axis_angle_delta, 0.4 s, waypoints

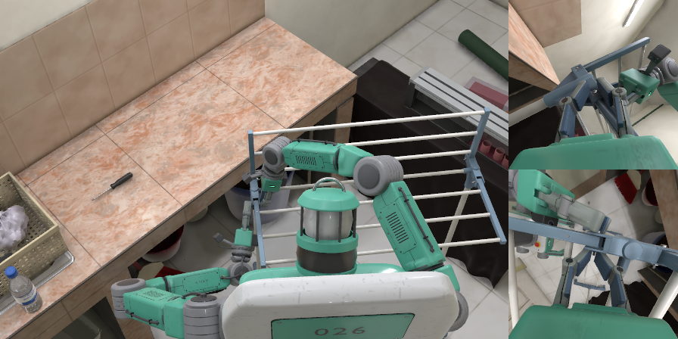R 512 132 152, -12 23 -97, 99 6 -11, 7. L 505 182 147, 90 -17 40, -41 -2 91, 14. Base. Camera -669 139 1821, 62 1 -79, -3 -100 -4

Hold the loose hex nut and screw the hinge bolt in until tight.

right position: 0.0 0.0 0.0; rotation: 0.99 0.14 0.01 0.1; gripper: 0.6
left position: 0.1 -0.2 0.0; rotation: 0.18 0.84 -0.52 0.4; gripper: 0.6
base: 0.0 0.0 0.0
